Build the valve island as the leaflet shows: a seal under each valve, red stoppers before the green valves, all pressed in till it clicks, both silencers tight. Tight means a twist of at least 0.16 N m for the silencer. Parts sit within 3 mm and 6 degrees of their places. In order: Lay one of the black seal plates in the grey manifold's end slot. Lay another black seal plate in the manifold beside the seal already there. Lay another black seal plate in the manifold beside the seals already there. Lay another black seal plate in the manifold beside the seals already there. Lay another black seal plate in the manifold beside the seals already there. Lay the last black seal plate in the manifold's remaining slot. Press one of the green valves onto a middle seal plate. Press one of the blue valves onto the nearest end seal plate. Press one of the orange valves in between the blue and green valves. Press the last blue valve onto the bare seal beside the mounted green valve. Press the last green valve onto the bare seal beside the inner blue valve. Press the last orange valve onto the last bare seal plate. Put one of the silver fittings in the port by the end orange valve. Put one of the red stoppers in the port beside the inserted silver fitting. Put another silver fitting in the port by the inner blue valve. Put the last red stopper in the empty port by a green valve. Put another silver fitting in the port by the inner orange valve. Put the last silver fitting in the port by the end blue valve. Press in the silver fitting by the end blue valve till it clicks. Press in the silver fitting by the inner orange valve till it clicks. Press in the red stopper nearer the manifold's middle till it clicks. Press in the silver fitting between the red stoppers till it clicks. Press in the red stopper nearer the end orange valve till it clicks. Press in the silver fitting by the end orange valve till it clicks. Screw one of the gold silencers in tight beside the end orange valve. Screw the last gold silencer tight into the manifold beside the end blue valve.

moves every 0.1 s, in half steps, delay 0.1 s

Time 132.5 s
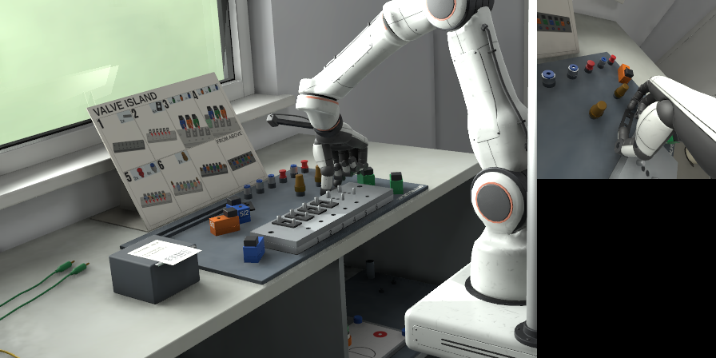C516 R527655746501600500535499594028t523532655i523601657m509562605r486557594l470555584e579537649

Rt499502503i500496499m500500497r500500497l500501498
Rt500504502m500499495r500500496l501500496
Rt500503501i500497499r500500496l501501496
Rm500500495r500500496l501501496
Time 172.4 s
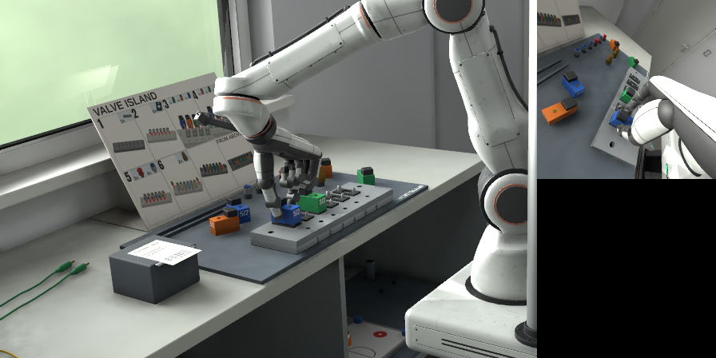C516 R498640681501600502564498577009t522546676i523587679m509564589r485561580l469560572e574537633

R502528498
R504526499
R504518499
R504508501
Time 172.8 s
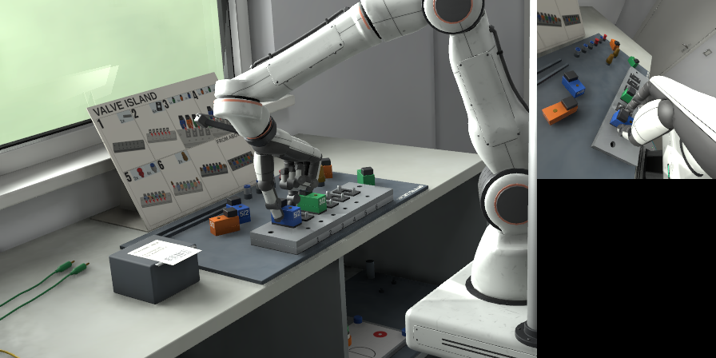C516 R498640681501600502564498577009t521546676i522588678m509564589r485561580l469560572e574537633

R504502501
R504498501
R504498501
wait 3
R504500501t503530489i505470488
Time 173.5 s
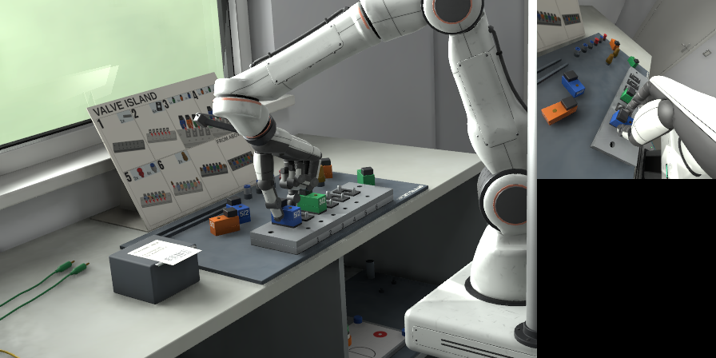C516 R498640681501600502564498577010t521545676i522587678m509564589r485561580l469560572e574537633

Rt501510497i502489497
Rt500499500i500501500
Rt500499500
Rt500499500i500502500
Rt500499500i500502500
Rt500496500i499506500m500499502r500499502l500499502
Rt500492500i499508500m500501505r500500505
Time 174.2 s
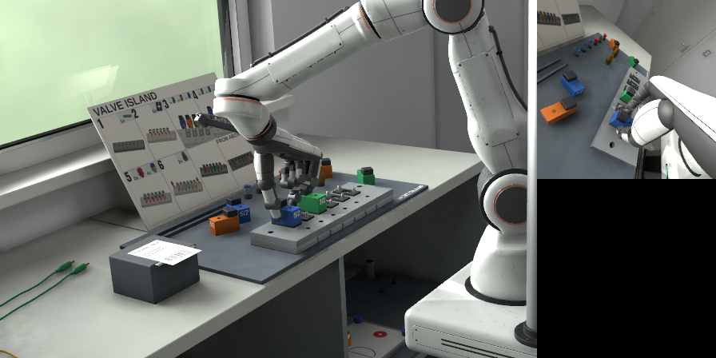C516 R498640681501600502564498577014t521541677i522590679m509564589r485561580l469560572e574537633

Rt500494500m500500507r500497508l501497507
Rt500497500m500496508r500499504l502496506
Rt500501500m499498509r501496506l501498507
Ri500499499m499500507r501498505l501500505
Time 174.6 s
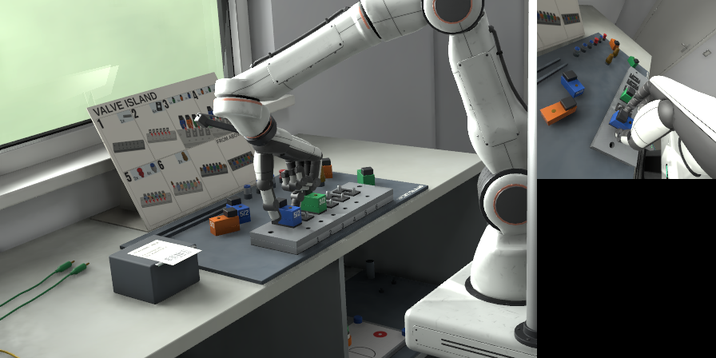C516 R498640681501600502564498577024t521535677i521598679m510562597r485559587l469556579e574537633

R502496500m499501505
R502484500m500500503r500500503l501500502
R500470500t500497500i500503500r499501502
R493462505500504500500t500491500i500508500
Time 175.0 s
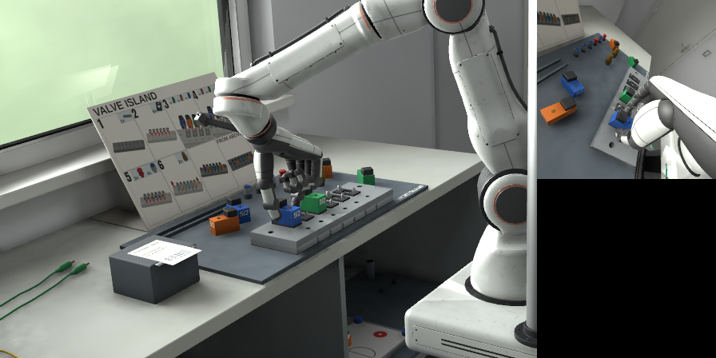C516 R498639681501600502564498577023t521536677i521598678m509561604r486557592l470556584e575536633

R479460510500508500500t500487500i500512500
R455470520500516500500
R434482530498524500500
R420494539498530498500
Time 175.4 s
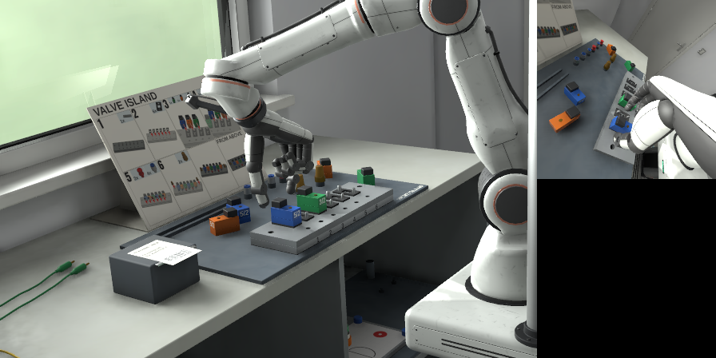C516 R493630683501600502569498573040t521524677i521610678m509562605r486557593l470556584e570538634

R412498540498532498500
R419506537500530500500
R431508533500526502500
R448516526500520502500
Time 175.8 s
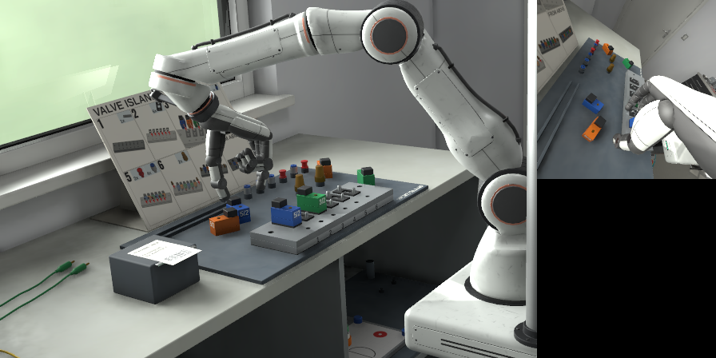C516 R475630691503600500583497555042t521522677i521611678m509562605r486557594l470556584e547550642

R464522517500512502500
R483518509500506502500
hold
hold
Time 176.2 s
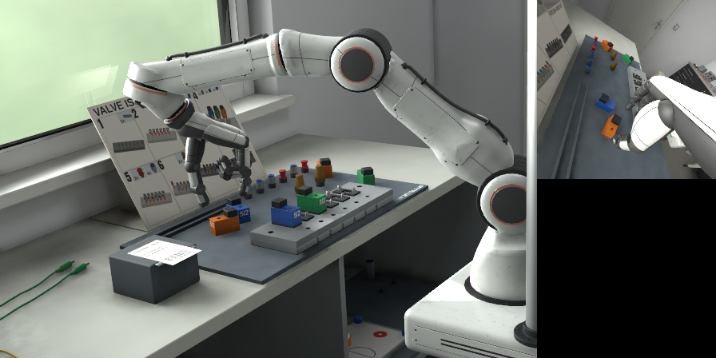C516 R466634695504600500589497546042t521522677i521611678m509562605r486557594l470556584e536561646

hold
R498510502500500502500
R497520505501500504500
R499526506
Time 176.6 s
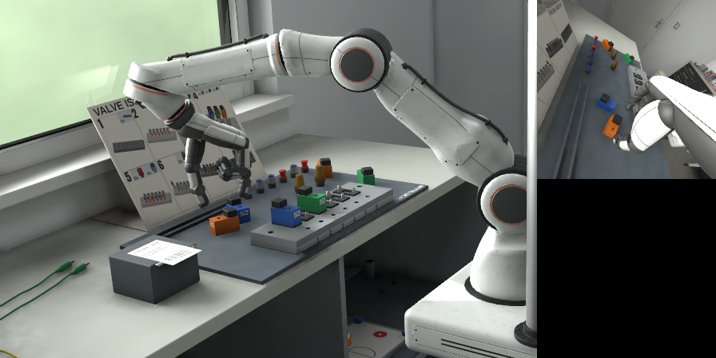C516 R466635695502600500589498546042t521522677i521611678m509562605r486557594l470556584e536561646

R501526504
R500530502
R500532502
R502526502
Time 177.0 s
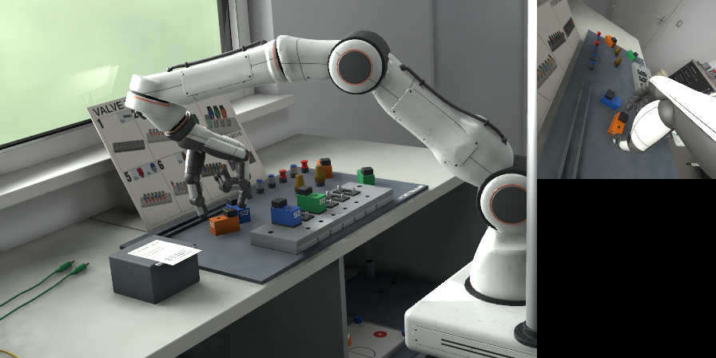C516 R465641696502600500589498546042t521522677i521611678m509562605r486557594l470556584e535562647

R504520499
R504514499
R502508500
R502502500
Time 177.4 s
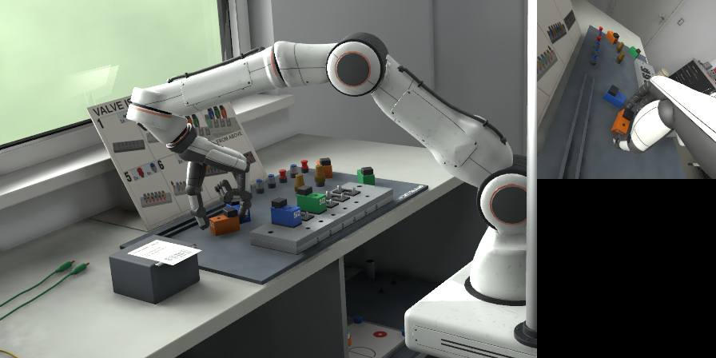C516 R465647696501600500589498546042t521522677i521611678m509562605r486557594l470556584e535563647

hold
R502498502
Rt500505500i500498500
Rt500507500i500495500
hold
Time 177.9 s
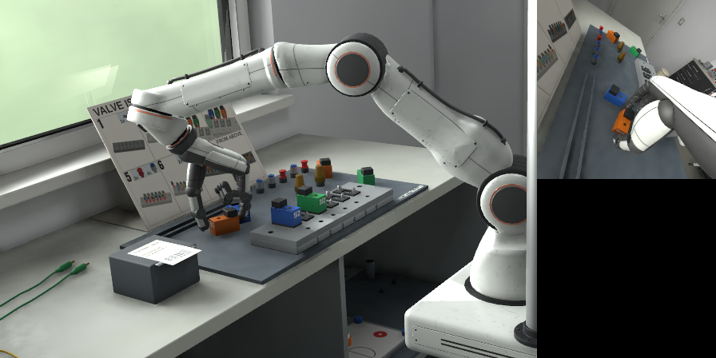C516 R465647696501600500589499546041t521524677i521610678m509562605r486557594l470556584e535563647

Rt500505500i500496500
Rt500504500i500496500
Rt500499500i500496500
Rt500501500i500499500
Rt501515497i501487498m500500498r500500498l500500498
Rt502530492i503472493m500500495r500500496l500500496
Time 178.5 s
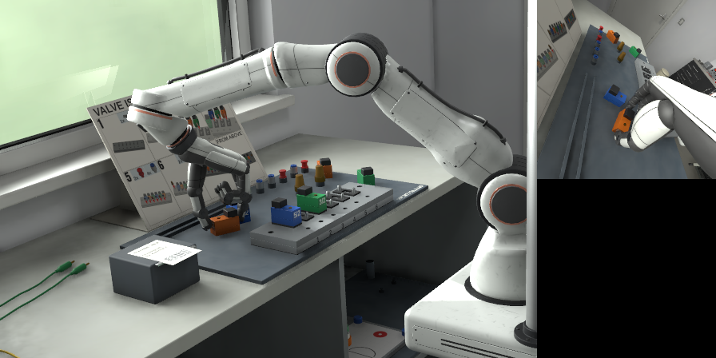C516 R465647696501600500589499546033t521529677i521605678m509562605r486557594l470556584e535563647

Rt504540488i505462488r500500496l501500496
Rm500500495r500500496l501501496
Ri505461488m500500496r500501496l501501496
Rm500500496r500501496
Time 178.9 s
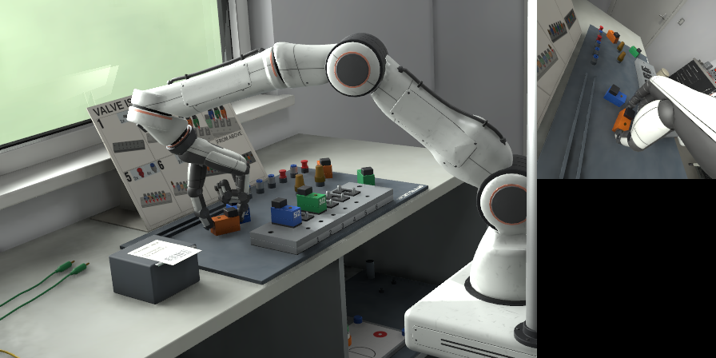C516 R465647696501600500589499546028t521533676i522603678m509562600r486557589l470556580e535563647

Rt503539488m500500496r500501496l500501497
Rm500500496r500501496l500501497
Rm500500496r500501496l500501497
Rm500501496l500501497
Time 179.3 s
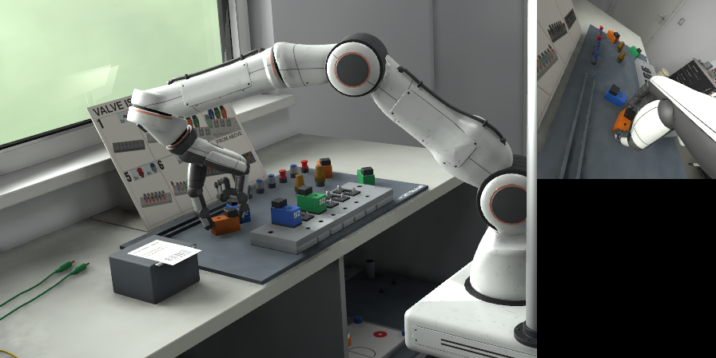C516 R465647696501600500589499546028t521533676i520603678m509562594r486558583l469558575e535563647

R504498499r499502498l500501498
R504496499m500502498r499502498l500501499
hold
hold
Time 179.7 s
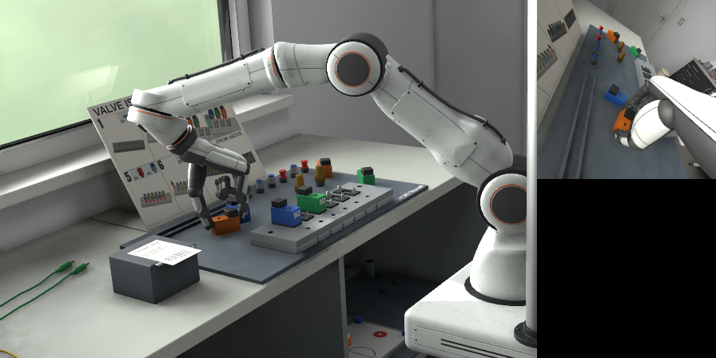C516 R465647696501600500589499546029t521533676i520603678m509563590r486560580l469559573e535563647

hold
R504480499
R504462499
R502440500
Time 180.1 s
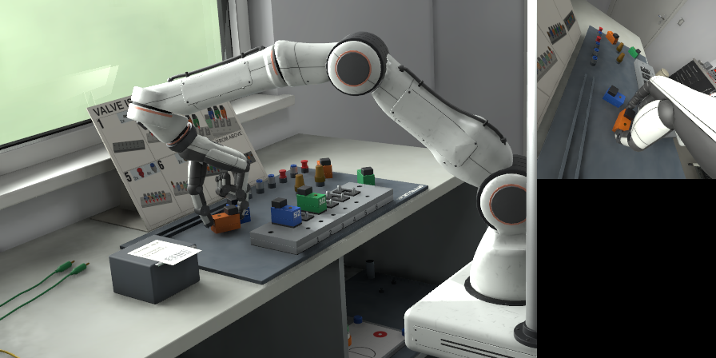C516 R465645695501600500589499546030t521533676i520603678m509564589r485560580l469559572e535562647

R504426501500496500500
R514420499500482500500
R526422497500466500500
R539442493502448500500
